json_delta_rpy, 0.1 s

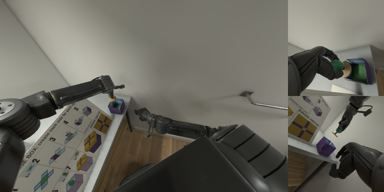R 432 -141 97, 47 17 -87, 81 30 50, 11, tips 14 23 90, 14 56 92, 5 36 62, -8 34 56, -18 33 50. L 607 -25 188, 1 6 -100, -100 0 -1, 29, tips 13 -18 104, 20 -59 105, 6 -60 105, -8 -36 47, -19 -35 43. Base. Head -26 49. Camera 124 -35 669, 59 -29 -75, -44 -90 0

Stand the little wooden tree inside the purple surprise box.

{"right": {"position": {"x": 0.0, "y": -0.3, "z": 0.0}, "rotation": {"roll": 0.1, "pitch": 0.0, "yaw": 0.0}}, "left": {"position": {"x": 0.6, "y": -1.4, "z": -4.9}, "rotation": {"roll": 0.0, "pitch": -0.1, "yaw": 0.5}, "grip": 0.18}}
